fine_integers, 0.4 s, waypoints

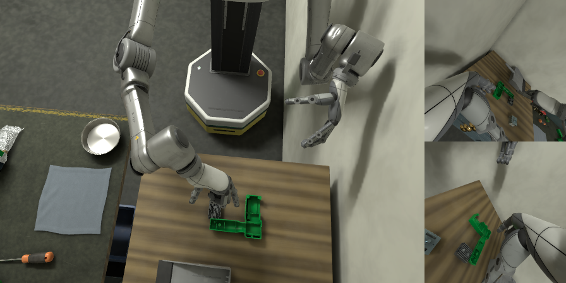R 829 -10 131, 50 2 -87, 3 100 4, 74, tips 9 -10 133, 17 112 134, 7 47 81, -11 44 71. L 612 194 222, 33 -87 -37, -79 -46 39, 104, tips 9 10 133, 25 -112 135, 6 -113 135, -11 -113 131. Camera 924 -3 936, -31 -4 -95, -10 100 -1
82855,-1006,13124,563,26172,390,7363,874,-1016,13299,1685,11228,13388,651,4706,8067,-1090,4352,7136,61156,19379,22233,19292,-7918,9588,10370,877,987,13310,2492,-11248,13484,649,-11252,13532,-1139,-11322,13129

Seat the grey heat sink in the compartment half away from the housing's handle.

82822,-1034,9404,565,26167,385,7380,877,-993,13308,1680,11231,13386,653,4705,8058,-1026,4388,7122,61108,19334,18531,19293,-7928,9595,10370,877,987,13310,2492,-11248,13484,649,-11251,13532,-1140,-11322,13129
